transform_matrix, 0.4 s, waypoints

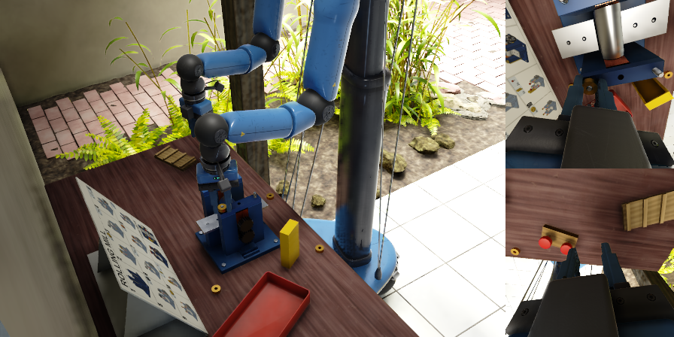R 418 -20 965, 0 0 -100, 50 -87 0, 35. L 445 344 977, 0 0 -100, -98 22 0, 21. Base. Camera 604 1270 1778, -21 -78 -60, -95 30 -7
right matrix: 0.866 0.500 -0.002 0.418 0.500 -0.866 -0.002 -0.020 -0.003 0.001 -1.000 0.965; gripper: 0.035
left matrix: -0.222 -0.975 -0.002 0.445 -0.975 0.222 -0.003 0.344 0.003 0.002 -1.000 0.977; gripper: 0.021
base: 0.000 0.000 0.000

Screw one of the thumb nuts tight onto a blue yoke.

left matrix: -0.619 -0.786 -0.002 0.445 -0.786 0.619 -0.006 0.344 0.006 -0.002 -1.000 0.976; gripper: 0.036
